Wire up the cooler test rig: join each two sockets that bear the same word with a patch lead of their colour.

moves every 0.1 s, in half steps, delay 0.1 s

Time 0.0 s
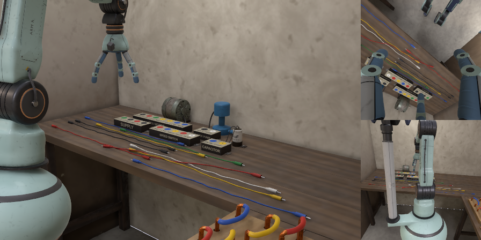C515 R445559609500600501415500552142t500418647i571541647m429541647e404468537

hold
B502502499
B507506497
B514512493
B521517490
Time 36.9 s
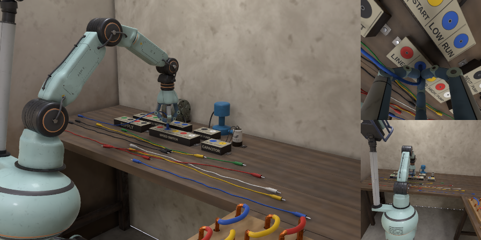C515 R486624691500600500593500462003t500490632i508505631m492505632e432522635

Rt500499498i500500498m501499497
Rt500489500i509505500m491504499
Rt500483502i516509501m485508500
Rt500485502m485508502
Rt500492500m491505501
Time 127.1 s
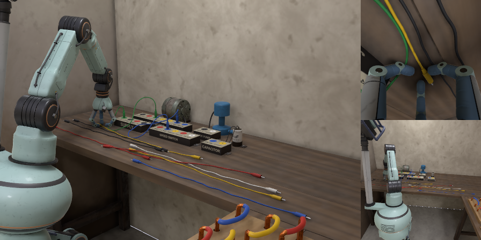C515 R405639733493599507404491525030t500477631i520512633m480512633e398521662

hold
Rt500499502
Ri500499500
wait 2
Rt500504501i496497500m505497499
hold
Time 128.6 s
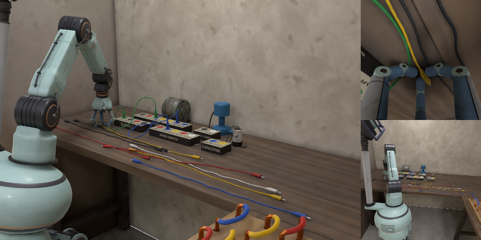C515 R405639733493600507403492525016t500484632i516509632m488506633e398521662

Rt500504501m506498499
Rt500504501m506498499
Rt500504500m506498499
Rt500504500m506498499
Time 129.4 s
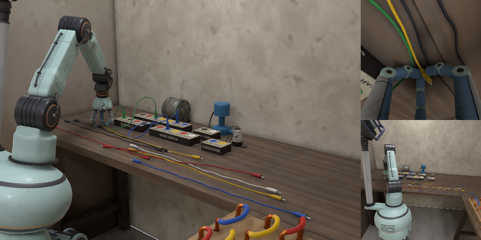C515 R405639733493599507404491525008t500491633i518509633m493503634e398521662

Rm502500499
Rt500504498i494498497m506498495
Rt500507496i489495494m511495492
Rt500509494i486493491m514493488
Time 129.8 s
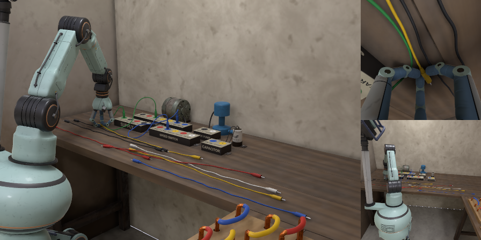C515 R404639733493599507403491525008t500490632i518509632m494502633e398521663

hold
Rm514494489
Ri488494493
hold
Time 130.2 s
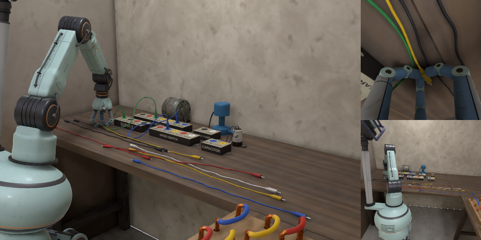C515 R404640733493599507404491525005t500492631i516508631m494502632e398521663

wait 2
R500502500
R500498500
R500492500
R500484500
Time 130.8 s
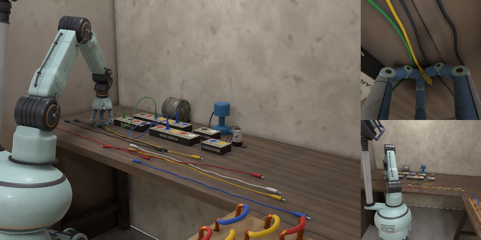C515 R404639733493599507404491525005t500492631i516508631m494502632e398521662

R500478500
R500476500
R500480500
R500482500
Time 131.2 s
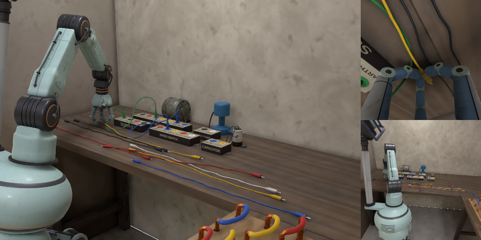C515 R404635733493599507404491525005t500492631i516508631m494502632e398519661

R500488500
hold
hold
R500500500
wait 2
R503478496
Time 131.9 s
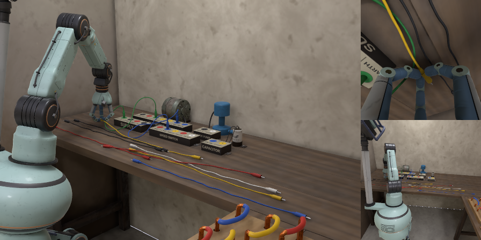C515 R404633733493599507404491525005t500492631i516508631m494502632e397518659

R507454493
R512432487498500498500
R516420484495500495500
R525410477493500493500
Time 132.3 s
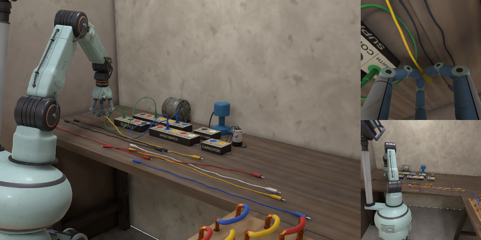C515 R406624731493600507403492525005t500492631i516508631m494502632e397515655

R534412470491500491500
R546426456487500488500
R558444445486500486500
R569464439486500484500
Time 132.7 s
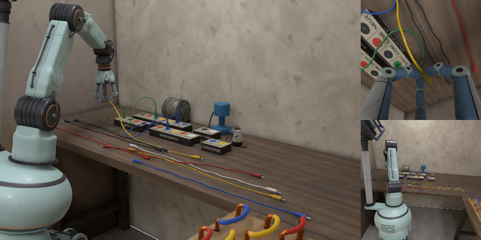C515 R414606724500600500403500525005t500492631i516508631m494502632e396509646

R574482431484500484500
R574492429484502484500
R574496431482502483500
R574494431482502481500
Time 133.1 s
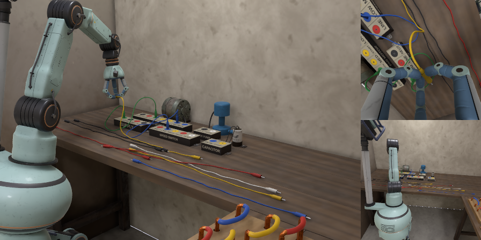C515 R430600710512599490404514525005t500492631i516508631m494502632e396506639

R574496431482502481500
R576496430482502481500
R576496432480502481500
R574496431481502479500
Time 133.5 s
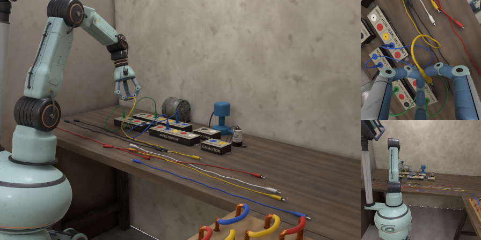C515 R447599694524595478407529524005t500492631i516508631m494502632e398504636

R574496431481504479500
R574496429481504479500
R578498430481502479500
R580498434482502481500
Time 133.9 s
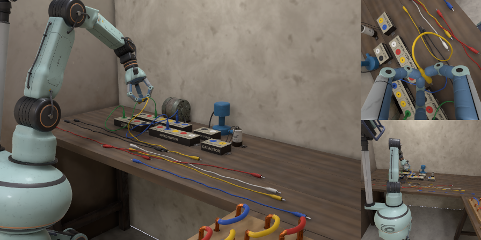C515 R463597679536586464413545521005t500492631i516508631m494502632e400504634

R581498442484504482500
R588498466484504482500
R594500495484502482500
R588510532484502482500
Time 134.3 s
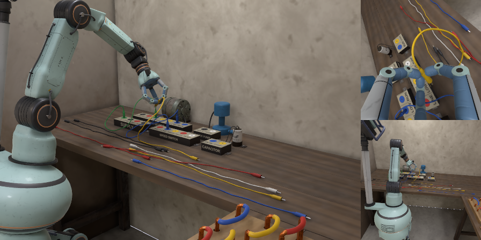C515 R482596667546576454421558517005t500492631i516508631m494502632e405507636

R573524558486502484500
R553554556486502484500
R535580541488500486500
R519588525493500491500
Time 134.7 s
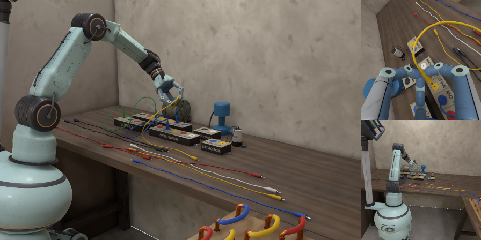C515 R498601675553565445428569512005t500492631i516508631m494502632e416520650

R507580509497500494500
R502562502
R500546500
R500524500
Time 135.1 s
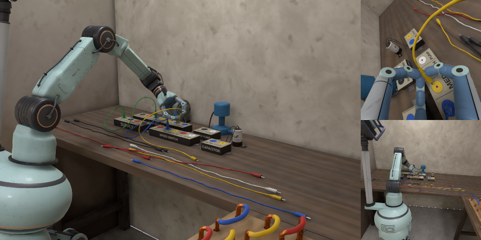C515 R500618678556559442432573509005t500492631i516508631m494502632e422530658

hold
R498500500
hold
hold
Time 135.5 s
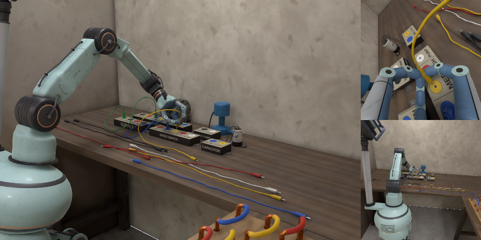C515 R500621678556560442432573509005t500492631i516508631m494502632e422531659

hold
R500508498502500498500
R499516496504502499500
R501516494
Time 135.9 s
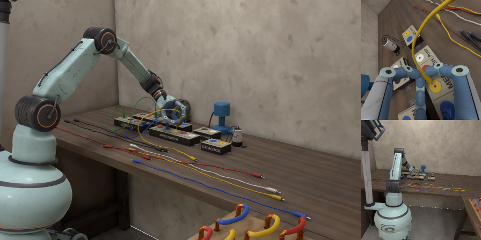C515 R500621678556560443432573510005t500492631i516508631m494502632e422531659

R505510493
R507508493
R507508493
R505506495
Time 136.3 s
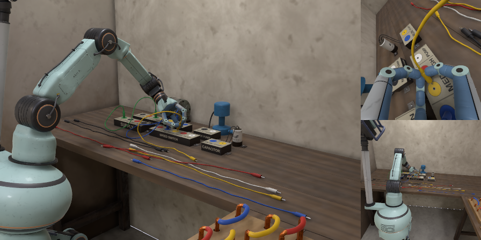C515 R501624677556560443432573511005t500492631i516508631m494502632e423532659

hold
hold
hold
hold
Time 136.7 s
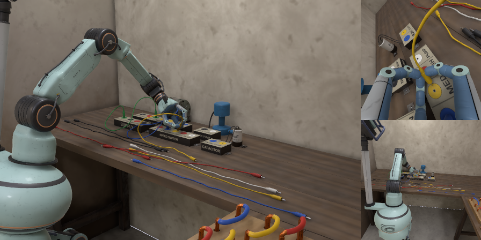C515 R501624676556561443432573511005t500492631i516507631m494502632e424532659

hold
hold
hold
hold
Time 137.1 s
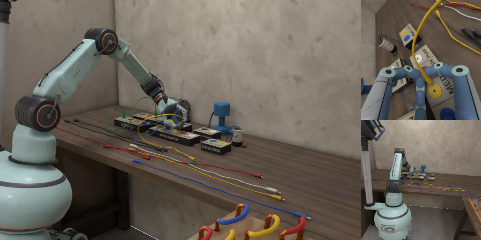C515 R501624676556561443432573511005t500492631i516507631m494502632e424532659

R497500504
R495500507
R495502509
R495504509
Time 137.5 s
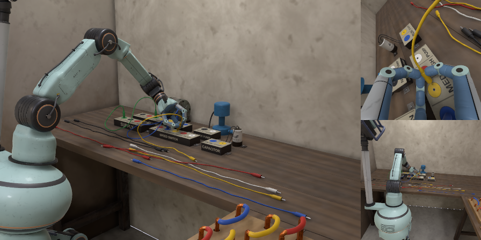C515 R501624677556561443432573511005t500492631i517507631m495502632e423532659

R497504506
R497504504
R497504504
R497502504
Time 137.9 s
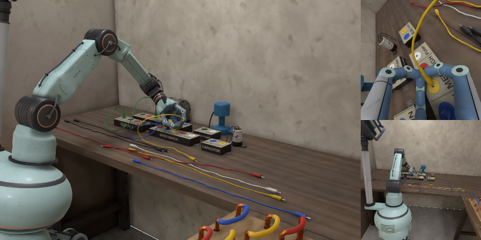C515 R500625678556560443432573511005t500492631i517507631m495502632e423533660

R497500504500502502500
R495500507499502504500
R492498511499502506500
R490498513499504506500
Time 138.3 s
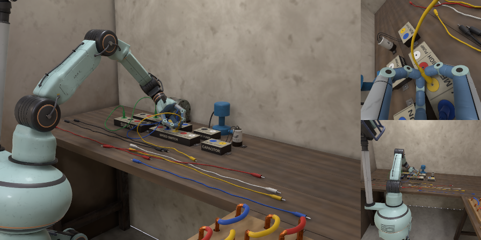C515 R499625679554561442432572512005t500492631i517507631m495502632e423533660

R488498513499506506500i487496493
R490500515499506504500
R490502515501504504500
R490502513501504504500
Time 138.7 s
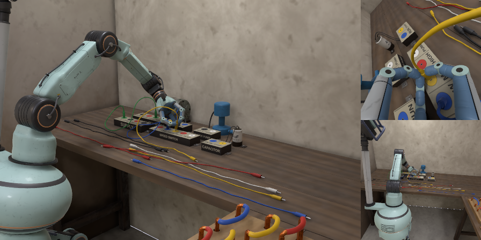C515 R497624681550562440430570514005t500491632i517507632m495501632e423535662

R493502509502504502500i487495492
R495504507
R497504504502502500500
hold
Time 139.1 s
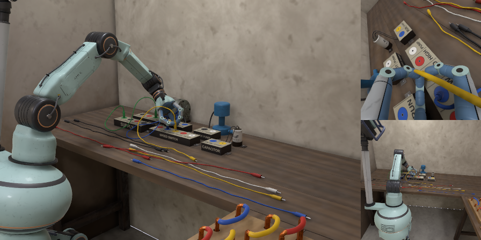C515 R496624683547564439429568516006t500491632i517508632m495501632e423536663

hold
R500502502
hold
R502502500
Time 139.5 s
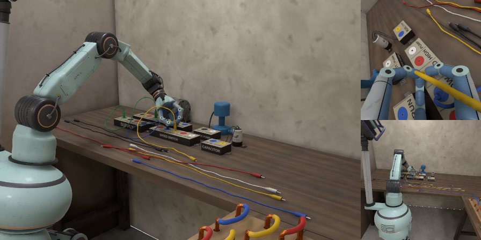C515 R496624683547564439429568517006t500491632i516508632m495501632e423536663

R503504496
R503504496500500500500
R502506498
R502508500
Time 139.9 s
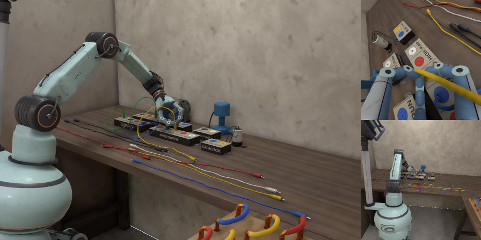C515 R496624683547564439429568517005t500491632i516508631m495501632e423536663

R500510500
R500512500
R502510500
hold
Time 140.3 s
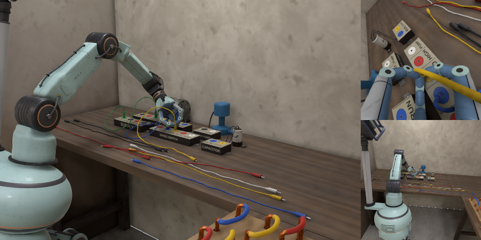C515 R496625683547564439429568517005t500491632i516508631m495500632e424536663

hold
Rt500508495i488495494m512496491
R500504498502500502500t500502497i491497496m505500495
R500500498513500510500t500495500i496500500m495506499
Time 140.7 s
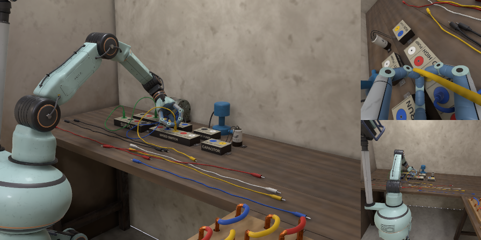C515 R496625683547564439429568517006t500491632i517508631m495500632e424537663

R498498498524498519500t500493501i498501501m491508500
R499494496535498527500m492508501
R497490494540498532500i498500501m494507501
R499488496542496534500i499500501m498503501
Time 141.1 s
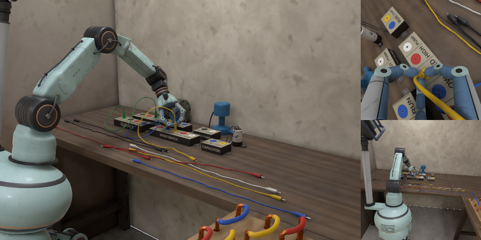C515 R495625683536581454419551528016t500484632i515509632m486507632e424530657

R499488496542496534500m500501500
R499488496542498534500m501499500
R498490498542498532500
R500494500538498530500
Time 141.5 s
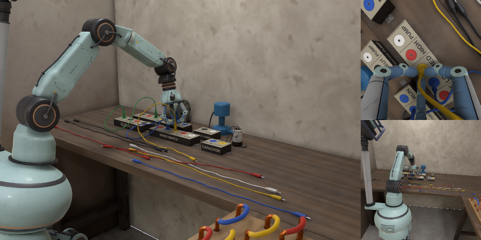C515 R494623683514597482409520537017t500484633i514508633m485509633e425523646

R500498500531498524500
R500500500518498515500
hold
hold
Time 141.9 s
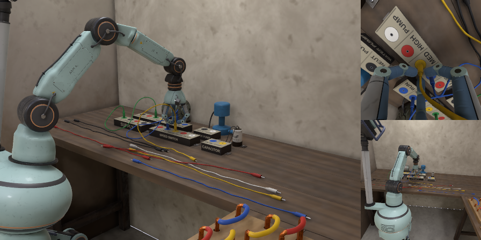C515 R494622683500600501407500537017t500484633i514508633m486508633e428521641

hold
hold
hold
R502502498t500505500i495497499m504498500
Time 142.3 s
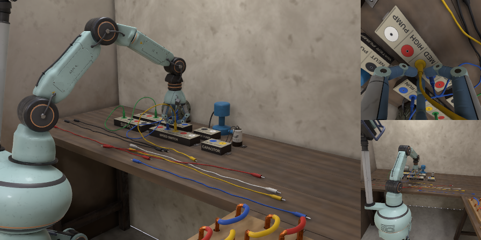C515 R494622683500600501407499537017t500484633i514508633m486508633e428521640

R505502497m504497500
Rt500505500m504497500
Rt500502499i497498498m503498498
Rt500507495i490494493m510495493
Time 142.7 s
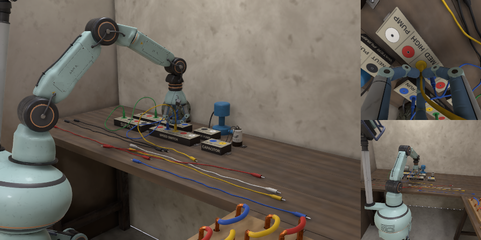C515 R494623683500600501407499537007t500489632i510506632m489506633e428522640

Rt500508494i488493491m512494491
R500506500m512493491
R500510500
R500516500t500508495m512494492
